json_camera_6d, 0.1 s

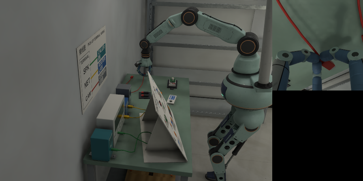R 64 -104 1917, -1 87 49, -25 -47 84, 2, tips 0 -5 132, 11 7 132, -9 4 130. Base. Camera 797, 1 -90 -44
{"arm": {"position": [0.064, -0.104, 1.917], "rotation": [-0.968, 0.117, -0.222, -0.251, -0.472, 0.845], "gripper": 0.002, "thumb": [0.000, -0.005, 0.132], "index": [0.011, 0.007, 0.132], "middle": [-0.009, 0.004, 0.130]}, "base": [0.000, 0.000, 0.000]}

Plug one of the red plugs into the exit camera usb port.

{"arm": {"position": [0.064, -0.108, 1.912], "rotation": [-0.967, 0.111, -0.230, -0.255, -0.472, 0.844], "gripper": 0.000, "thumb": [0.000, -0.001, 0.128], "index": [0.003, 0.001, 0.127], "middle": [-0.004, 0.002, 0.127]}, "base": [0.000, 0.000, 0.000]}
